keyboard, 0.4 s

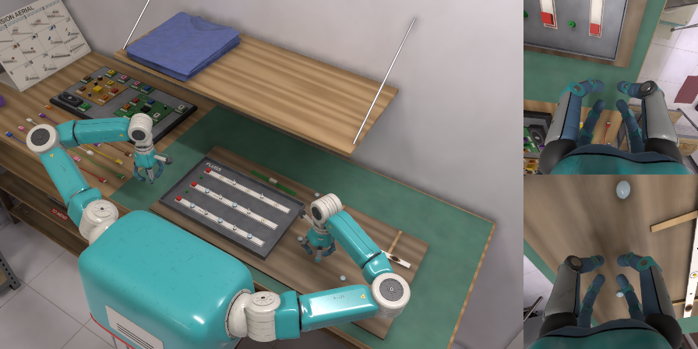R 209 1234 875, 0 100 0, 99 0 -12, 29, tips 0 -21 123, 21 0 123, 0 21 123, -21 0 123. L -347 1169 1129, 0 100 -1, 39 0 -92, 29, tips 0 21 123, 21 0 123, 0 -21 123, -21 0 123. Base. Camera 2116, 2 71 70, 100 -3 0

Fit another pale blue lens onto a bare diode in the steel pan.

R> d65 f1 s54
